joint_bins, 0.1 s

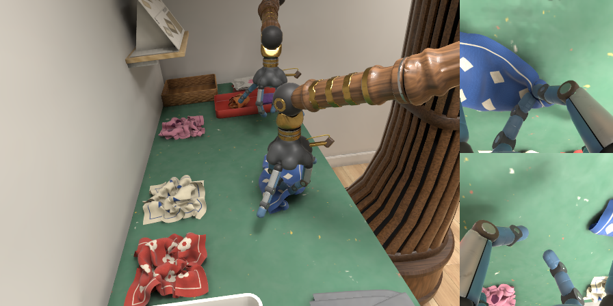R joints 45 70 -117 119 54 -72 37, 521 -88 119, 9 10 -99, 69 71 13, 40, tips 0 -30 179, 146 0 157, 0 30 179, -146 0 157. L joints 69 70 -120 109 60 -70 6, 539 349 63, 0 0 -100, -72 70 0, 0, tips 0 5 176, 146 0 157, 1 -14 175, -145 0 159. Torso joints 478. Base. Camera 705 1048 644, -1 -85 -52, -99 7 -10

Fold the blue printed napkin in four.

128 128 128 128 128 128 128 52 128 128 128 128 128 128 128 128 128 128 128 128 128 128 128 128 128 128 128 0 128 128 128 128 128 128 128 128 128 128 128 128 128 128 128 128
